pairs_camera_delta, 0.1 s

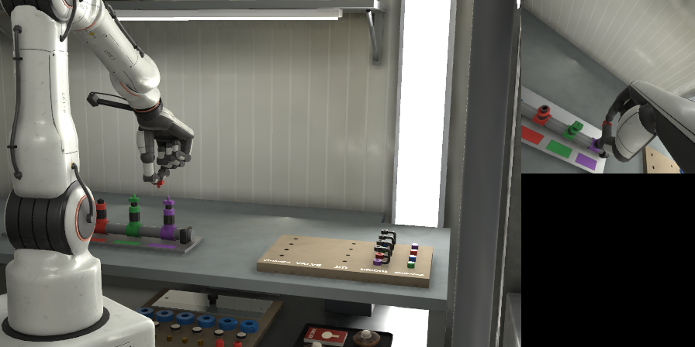R -239 23 1608, 0 98 19, 32 -18 93, 1, tips 24 50 155, 26 79 157, 9 64 90, -14 61 80, -31 59 72. Base. Camera 472, 1 -98 -19

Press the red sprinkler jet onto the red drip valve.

position x=-62 y=-11 z=+9 rotation rx=-0.1 ry=-0.1 rz=+0.8 grip=-1 thumb thumb_x=+1 thumb_y=+10 thumb_z=-5 index index_x=+2 index_y=-9 index_z=-5 middle middle_x=+0 middle_y=+0 middle_z=+1 ring ring_x=+0 ring_y=+0 ring_z=-1 little little_x=+0 little_y=+0 little_z=+1 | base forward=+0 left=+0 turn_left=+0.0
